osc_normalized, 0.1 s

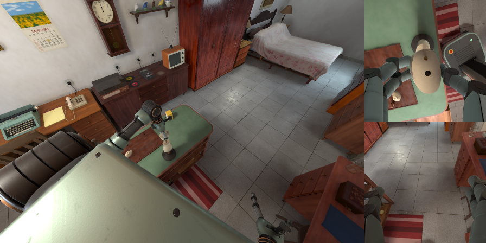R 328 -298 279, 85 -18 -50, -23 -97 -3, 126, tips 0 -75 146, 12 74 147, -12 74 147. L 408 322 294, 7 -10 -99, -56 -83 5, 36, tips 0 26 145, 12 -28 146, -12 -26 147. Base. Head 30 52. Camera 116 13 941, 53 32 -78, 50 -87 -1

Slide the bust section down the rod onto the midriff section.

[0.000, 0.000, 0.000, 0.000, 0.000, 0.000, -1.00, 0.000, 0.000, 0.000, 0.000, 0.000, 0.000, 0.000, 0.000, 0.000, -0.001, 0.000, -0.014, 0.000, 0.000, 0.000, 0.66, 0.000, 0.000, 0.000, 0.000, 0.000, 0.000, 0.000, 0.000, 0.000, 0.000, 0.000, 0.000, 0.000, 0.000]
